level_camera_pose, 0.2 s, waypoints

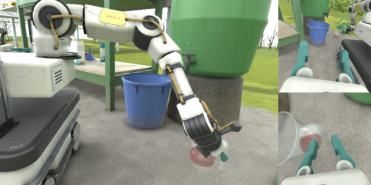R 278 344 495, 59 70 41, 41 17 -89, 30. L -566 73 871, 100 7 -1, -2 14 -99, 72. Camera 453, 1 29 96, 100 -4 0
R569586374559570541541517411030 L358518468600507499498514401072

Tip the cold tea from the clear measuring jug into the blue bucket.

R574591376559570541541517410030
